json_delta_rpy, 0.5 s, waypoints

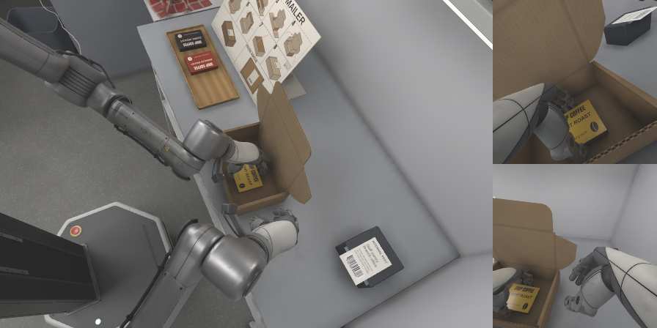R 538 -205 961, 11 46 -88, 96 -27 -2, 30, tips 15 28 134, 25 74 135, 7 74 135, -12 75 132. L 575 -40 820, -1 -10 -99, -99 11 0, 70, tips 12 -9 134, 25 -94 135, 7 -95 135, -11 -95 131. Base. Camera 362 -311 1622, 26 34 -90, 90 -42 10

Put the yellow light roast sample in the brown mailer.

{"right": {"position": {"x": 0.1, "y": -0.1, "z": -0.1}, "rotation": {"roll": -0.1, "pitch": 0.0, "yaw": 0.0}, "thumb": {"thumb_x": 0.2, "thumb_y": -0.2, "thumb_z": -0.3}, "index": {"index_x": 0.0, "index_y": -0.6, "index_z": 0.1}, "middle": {"middle_x": 0.0, "middle_y": 0.7, "middle_z": 0.0}, "ring": {"ring_x": 0.0, "ring_y": -0.1, "ring_z": 0.0}}, "left": {"position": {"x": 0.2, "y": 1.4, "z": 0.1}, "rotation": {"roll": 0.0, "pitch": 0.1, "yaw": 0.0}, "grip": 0.69, "thumb": {"thumb_x": 0.0, "thumb_y": 0.6, "thumb_z": 0.5}, "index": {"index_x": 0.1, "index_y": -1.1, "index_z": 0.0}, "middle": {"middle_x": 0.0, "middle_y": -1.0, "middle_z": 0.0}, "ring": {"ring_x": 0.0, "ring_y": -1.0, "ring_z": 0.0}}}
